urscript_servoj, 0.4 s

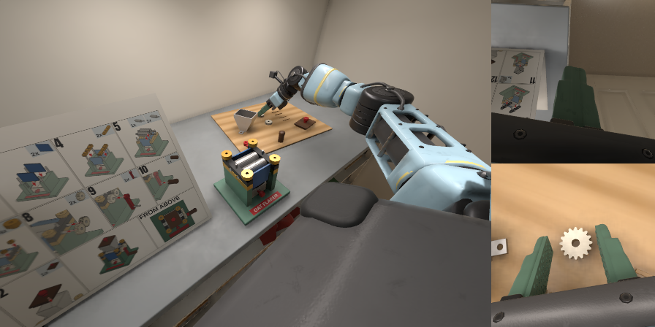R joints 118 62 -91 47 -59 55 -47, 672 -587 36, 62 25 -74, 37 -93 -1, 44. L joints 165 69 -97 113 120 -115 35, 374 362 247, 0 0 -100, 26 97 0, 0. Torso joints 361. Base. Head -42 44. Camera 192 -55 386, 54 -48 -69, -67 -75 0
servoj([2.0662, 1.0835, -1.5933, 0.8235, -1.0310, 0.9659, -0.8158]) # right
rq_move(153) # right
servoj([2.8876, 1.2074, -1.7014, 1.9715, 2.0962, -2.0062, 0.6023]) # left
rq_move(255) # left
set_torso([0.361])
set_base([0.000, 0.000, 0.0000])
set_head([-0.7297, 0.7671])

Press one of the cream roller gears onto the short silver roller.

servoj([2.0405, 1.0652, -1.5862, 0.7994, -1.0186, 0.9502, -0.8336]) # right
